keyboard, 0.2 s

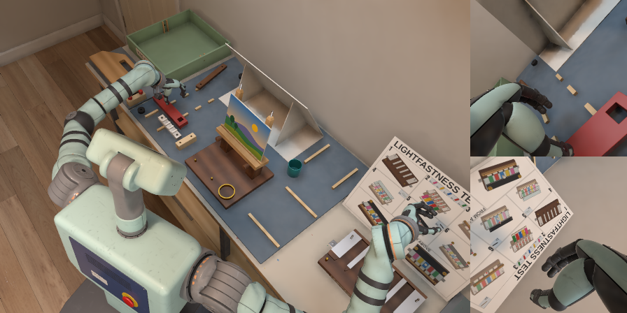R 502 877 434, 95 32 -3, -2 14 99, 29, tips 12 18 104, 18 60 105, 4 60 105. L -225 1116 1083, 0 100 0, -78 0 -62, 58, tips 13 -4 104, 18 -74 106, 3 -75 105. Base. Camera 1192, 1 81 58, 100 -1 0

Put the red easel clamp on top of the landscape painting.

L> a13 f1 s6 i1 l1
